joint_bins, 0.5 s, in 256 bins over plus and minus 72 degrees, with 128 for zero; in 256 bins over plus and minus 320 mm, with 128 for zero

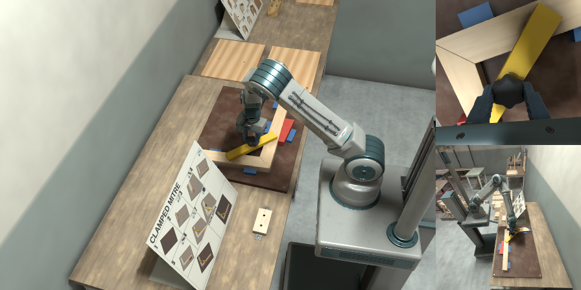R joints 3 47 -39 115 50 36 30, 441 -255 93, 0 -1 -100, 96 -27 0, 40. Torso joints 614. Base. Camera 274 906 1346, 17 -65 -74, -98 -20 -5

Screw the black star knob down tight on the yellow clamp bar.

115 140 108 127 147 143 221 69 128 128 128 128
